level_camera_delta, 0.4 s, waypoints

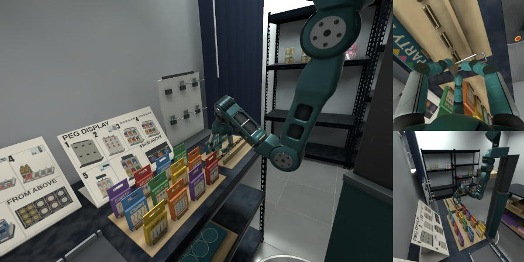R 68 396 738, -12 99 9, -11 8 -99, 25, tips 0 -24 153, 13 7 149, -21 12 153. Base. Camera 462, -4 37 93, 99 11 0

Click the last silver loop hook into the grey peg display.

R472423527502488503485t500508497i499499499m509494496 B500500500
